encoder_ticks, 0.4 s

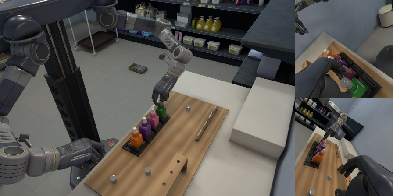R joints 75 62 -65 72 111 -91 -77, 465 -347 231, 12 32 -94, 32 88 34, 36, tips 15 22 124, 24 72 125, 6 72 125, -10 40 66, -22 40 59. L joints 43 70 -90 81 106 -74 -73, 449 111 140, -2 0 -100, 27 96 0, 33, tips 15 -23 124, 24 -71 125, 7 -71 126, -10 -41 63, -22 -40 57. Torso joints 684. Base. Camera 859 -578 803, -45 63 -63, 84 55 -5
2902,2748,1312,2868,3308,1009,1177,36,15,22,124,24,72,125,6,72,125,-10,40,66,-22,40,59,2539,2840,1018,2968,3249,1203,1214,33,15,-23,124,24,-71,125,7,-71,126,-10,-41,63,-22,-40,57,684,0,0,2048

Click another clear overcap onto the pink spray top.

2902,2748,1312,2869,3308,1009,1178,35,15,22,124,24,72,125,6,72,125,-10,40,66,-21,40,59,2592,2882,1048,2959,3275,1194,1251,37,15,-21,124,24,-73,125,7,-73,125,-10,-41,65,-21,-39,59,684,0,0,2048
